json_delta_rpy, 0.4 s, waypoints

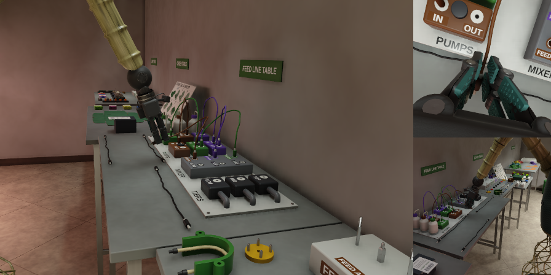R 746 -161 96, 33 -8 -94, -23 -97 0, 12. Camera 214 -1279 378, 54 82 -22, 84 -54 4

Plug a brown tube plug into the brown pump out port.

{"arm": {"position": {"x": 59.3, "y": 3.6, "z": 40.9}, "rotation": {"roll": -6.2, "pitch": -23.9, "yaw": 2.7}, "grip": 0.09}}
